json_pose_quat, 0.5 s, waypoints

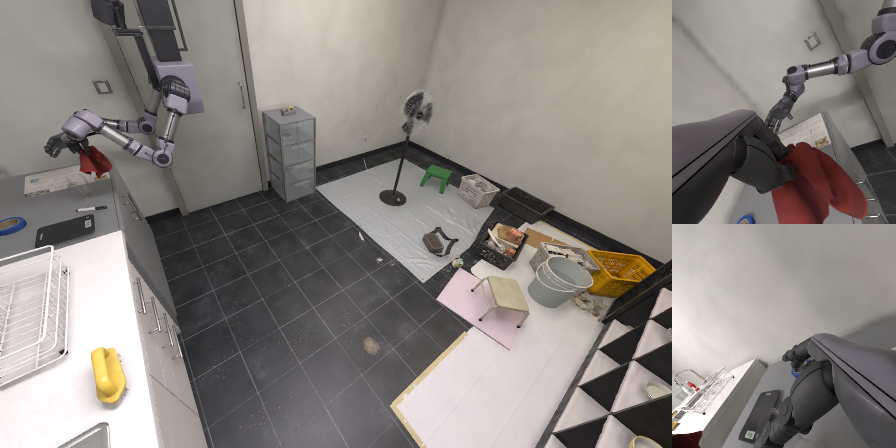R 640 -57 1056, -6 97 -25, 100 6 0, 96, tips 15 -12 123, 26 105 124, 5 106 125, -16 106 122, -40 102 103. L 516 179 1110, 9 -28 -96, -33 90 -29, 0, tips 17 -38 125, 21 -55 127, 5 -52 126, -11 -47 122, -28 -49 110. Base. Camera 232 1850 1747, -47 -59 -66, -81 58 6
{"right": {"position": [0.640, -0.057, 1.056], "rotation": [0.446, -0.542, -0.576, -0.418], "gripper": 0.096, "thumb": [0.015, -0.012, 0.123], "index": [0.026, 0.105, 0.124], "middle": [0.005, 0.106, 0.125], "ring": [-0.016, 0.106, 0.122], "little": [-0.040, 0.102, 0.103]}, "left": {"position": [0.516, 0.179, 1.110], "rotation": [0.020, -0.175, 0.974, -0.145], "gripper": 0.000, "thumb": [0.017, -0.038, 0.125], "index": [0.021, -0.055, 0.127], "middle": [0.005, -0.052, 0.126], "ring": [-0.011, -0.047, 0.122], "little": [-0.028, -0.049, 0.110]}, "base": [0.000, 0.000, 0.000]}

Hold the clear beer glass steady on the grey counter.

{"right": {"position": [0.639, -0.056, 1.056], "rotation": [0.447, -0.542, -0.576, -0.418]}, "left": {"position": [0.516, 0.180, 1.110], "thumb": [0.021, -0.076, 0.104], "index": [0.019, -0.029, 0.115], "middle": [0.005, -0.041, 0.120], "ring": [-0.010, -0.047, 0.122], "little": [-0.029, -0.049, 0.110]}, "base": [0.002, -0.002, -0.001]}
